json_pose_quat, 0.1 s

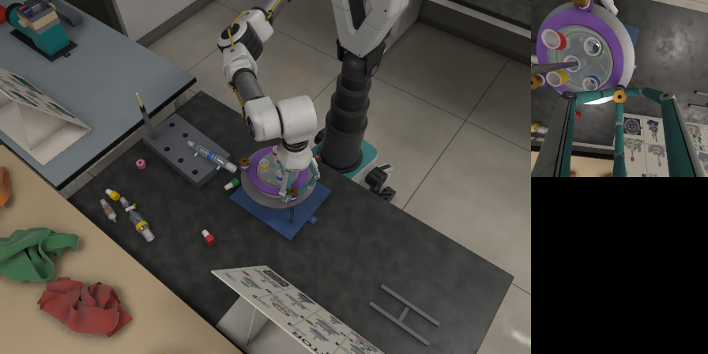R 526 218 181, 0 0 -100, 20 98 0, 22, tips 0 -17 199, 15 9 199, -16 9 200. Base. Camera 971 630 1130, -37 -43 -82, -74 67 -2
{"arm": {"position": [0.526, 0.218, 0.181], "rotation": [0.000, 0.099, 0.995, 0.002], "gripper": 0.022, "thumb": [0.000, -0.017, 0.199], "index": [0.015, 0.009, 0.199], "middle": [-0.016, 0.009, 0.200]}, "base": [0.000, 0.000, 0.000]}

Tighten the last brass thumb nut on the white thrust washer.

{"arm": {"position": [0.526, 0.218, 0.182], "rotation": [0.000, 0.100, 0.995, 0.002], "gripper": 0.008, "thumb": [0.000, -0.007, 0.196], "index": [0.002, 0.002, 0.194], "middle": [-0.002, 0.000, 0.195]}}
